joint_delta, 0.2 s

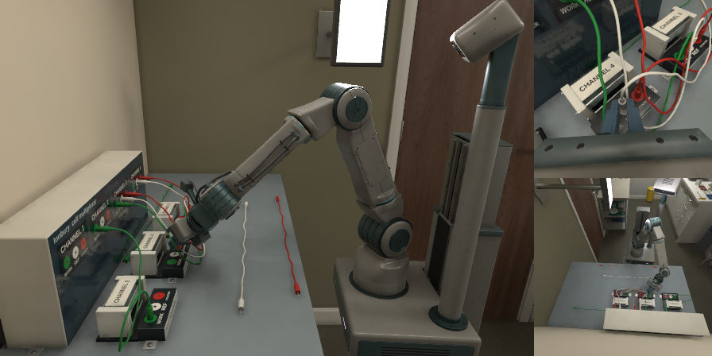R joints -26 20 0 109 -63 44 105, 607 106 68, 59 -41 -70, -57 -82 0, 11. Torso joints 369. Base. Camera 344 945 530, 4 -95 -32, -100 -5 2

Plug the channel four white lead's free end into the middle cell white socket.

R498505497504493495511490 B500500500
